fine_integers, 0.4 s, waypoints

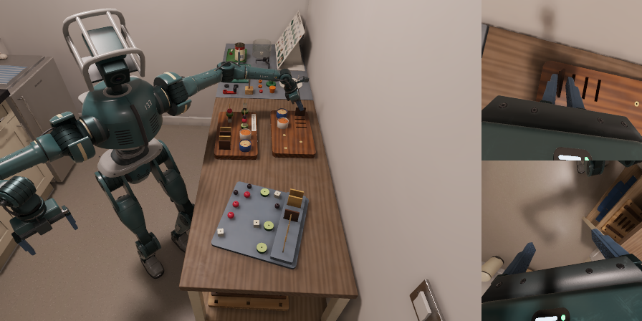R 333 -417 233, 0 0 -100, 0 100 0, 110. L 294 836 85, 36 35 -86, 70 -72 0, 18. Base. Camera 1053 -351 1011, -52 50 -70, 69 72 0
33328,-41669,23293,1,-31414,0,11000,29360,83586,8468,-26489,-10709,-7136,1788,0,0,0

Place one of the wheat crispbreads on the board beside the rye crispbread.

33322,-41679,23290,3,-31415,-1,11000,31291,80843,13422,-26524,-10726,-6994,1788,-37,15,3
